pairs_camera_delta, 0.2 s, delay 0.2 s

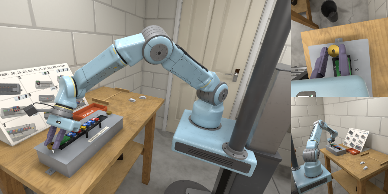R -312 147 465, -26 93 -24, -93 -18 31, 25. Camera 1325, 6 -93 -37

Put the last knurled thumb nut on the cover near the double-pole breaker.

position x=+0 y=+9 z=+2 rotation rx=-0.1 ry=+0.0 rz=+0.0 grip=-25
